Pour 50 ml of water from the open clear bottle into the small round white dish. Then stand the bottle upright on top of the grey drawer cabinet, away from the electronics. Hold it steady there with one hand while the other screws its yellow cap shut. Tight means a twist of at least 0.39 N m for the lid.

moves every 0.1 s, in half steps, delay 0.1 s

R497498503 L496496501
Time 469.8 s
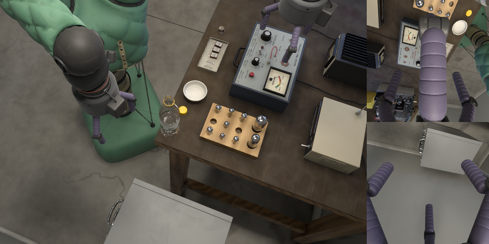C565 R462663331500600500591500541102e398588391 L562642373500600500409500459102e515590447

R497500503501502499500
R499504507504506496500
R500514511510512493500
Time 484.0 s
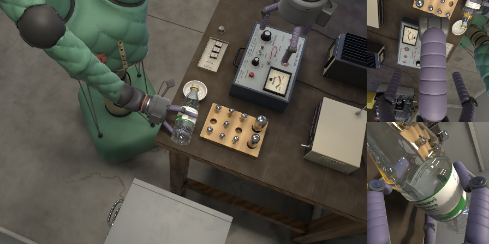C565 R514734364594518471517402494081e421643381 L562642373500600500409500459102e515590447

hold
hold
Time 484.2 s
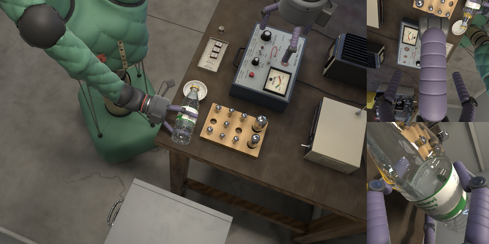C565 R514734364594518471517402495081e421643381 L562642373500600500409500459102e515590447

hold
hold
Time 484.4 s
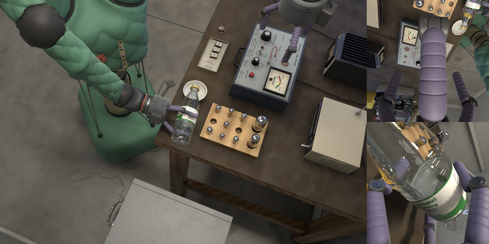C565 R514734364594518471517402495081e421643381 L562642373500600500409500459102e515590447

hold
hold
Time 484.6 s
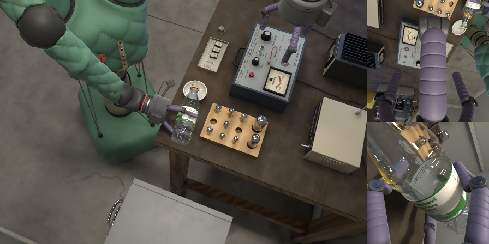C565 R514734364594518471517402495081e421643381 L562642373500600500409500459102e515590447

hold
hold
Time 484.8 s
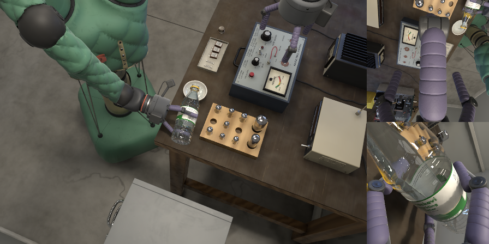C565 R514734364594518471517402495081e421643381 L562642373500600500409500459102e515590447

hold
hold
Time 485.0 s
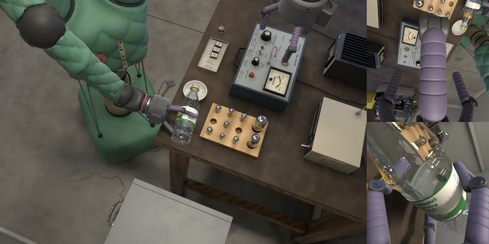C565 R514734364594518471517402495081e421643381 L562642373500600500409500459102e515590447

hold
R496494501499500499500
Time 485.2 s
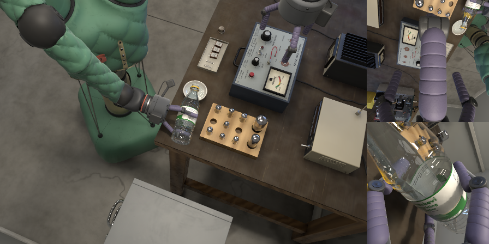C565 R514734364594518471517402495081e421643381 L562642373500600500409500459102e515590447

hold
hold
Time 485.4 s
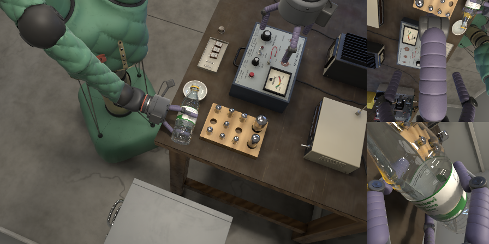C565 R514734364594517471516402495081e421643381 L562642373500600500409500459102e515590447

R499496501
hold
